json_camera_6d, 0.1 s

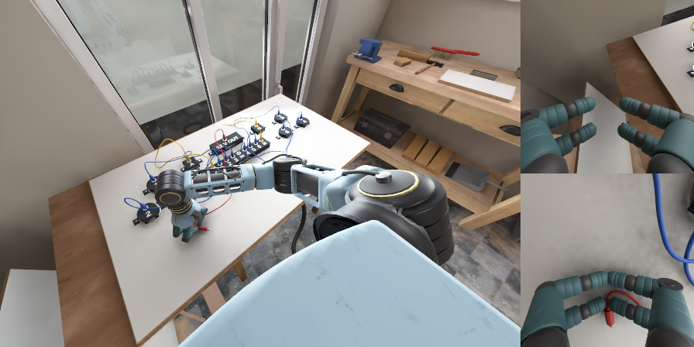R -225 183 589, -3 68 74, 31 -69 65, 0, tips 19 -5 109, 19 6 108, -19 9 108, -19 -10 109. L -563 260 310, -50 -9 86, 85 -23 47, 26, tips 19 21 109, 19 -21 109, -19 -21 109, -19 21 109. Base. Head -40 52. Camera 587, 0 -61 -79
{"right": {"position": [-0.225, 0.183, 0.589], "rotation": [-0.950, -0.251, 0.186, 0.311, -0.693, 0.651], "gripper": 0.000, "thumb": [0.019, -0.005, 0.109], "index": [0.019, 0.006, 0.108], "middle": [-0.019, 0.009, 0.108], "ring": [-0.019, -0.010, 0.109]}, "left": {"position": [-0.563, 0.260, 0.310], "rotation": [-0.157, -0.968, -0.196, 0.850, -0.233, 0.472], "gripper": 0.026, "thumb": [0.019, 0.021, 0.109], "index": [0.019, -0.021, 0.109], "middle": [-0.019, -0.021, 0.109], "ring": [-0.019, 0.021, 0.109]}, "base": [0.000, 0.000, 0.000], "head": [-0.697, 0.909]}

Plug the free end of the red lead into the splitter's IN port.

{"right": {"position": [-0.225, 0.186, 0.594], "rotation": [-0.949, -0.248, 0.193, 0.313, -0.692, 0.650], "gripper": 0.001, "thumb": [0.019, -0.001, 0.110], "index": [0.019, 0.003, 0.109], "middle": [-0.019, 0.011, 0.109], "ring": [-0.019, -0.010, 0.109]}, "left": {"position": [-0.563, 0.260, 0.311], "rotation": [-0.158, -0.968, -0.195, 0.851, -0.233, 0.471], "gripper": 0.026, "thumb": [0.019, 0.021, 0.109], "index": [0.019, -0.020, 0.109], "middle": [-0.019, -0.021, 0.109], "ring": [-0.019, 0.020, 0.109]}, "base": [0.000, 0.000, 0.000], "head": [-0.696, 0.909]}
